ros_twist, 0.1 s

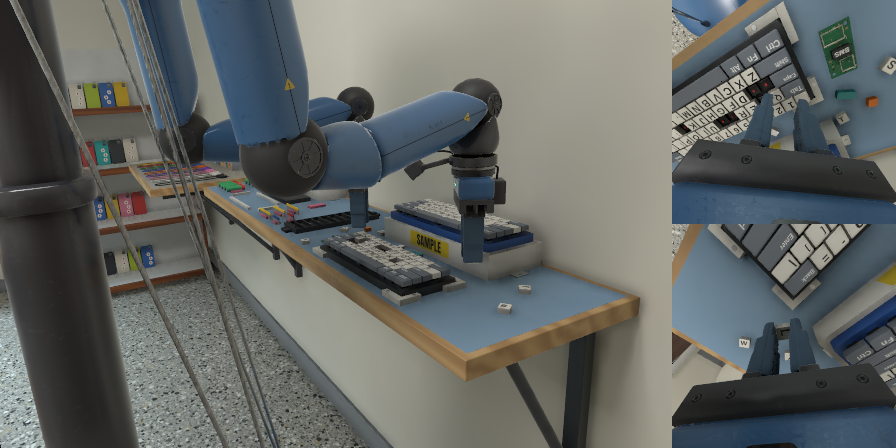R 448 -162 65, 0 0 -100, 58 82 0, 17. L 412 125 65, 0 -1 -100, 63 78 -1, 28. Base. Camera -61 -722 319, 43 87 -26, 89 -45 -6

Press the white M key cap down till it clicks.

right_twist: {linear: {x: -0.096, y: 0.167, z: 0.001}, angular: {x: 0.02, y: 0.03, z: -1.29}}
right_gripper: {position: 0.013}
left_twist: {linear: {x: 0.101, y: 0.166, z: 0.000}, angular: {x: -0.04, y: 0.02, z: -1.00}}
left_gripper: {position: 0.028}
cmd_vel: {linear: {x: 0.000, y: 0.000}, angular: {z: 0.00}}
